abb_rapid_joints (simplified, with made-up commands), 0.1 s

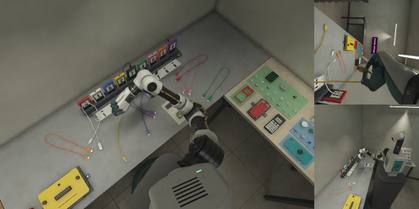R joints 19 38 120 98 -78 -95, 468 -152 271, 66 49 -57, -48 86 18, 5, tips 18 31 108, 18 58 110, 6 45 63, -10 43 56, -22 42 51. Torso joints 423. Base. Camera 97 -8 1143, 22 -31 -93, -80 -59 1
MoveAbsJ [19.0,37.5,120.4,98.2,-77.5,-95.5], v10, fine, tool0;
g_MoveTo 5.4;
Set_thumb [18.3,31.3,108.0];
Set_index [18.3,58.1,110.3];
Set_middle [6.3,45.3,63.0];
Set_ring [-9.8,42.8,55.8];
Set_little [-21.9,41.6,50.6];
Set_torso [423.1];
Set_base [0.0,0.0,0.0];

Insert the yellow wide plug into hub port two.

MoveAbsJ [14.1,32.2,116.4,83.4,-68.6,-97.9], v600, fine, tool0;
g_MoveTo 0.0;
Set_thumb [18.8,40.8,102.5];
Set_index [21.0,44.1,101.7];
Set_middle [6.3,44.9,62.9];
Set_ring [-10.3,42.5,56.6];
Set_little [-21.4,41.5,50.9];
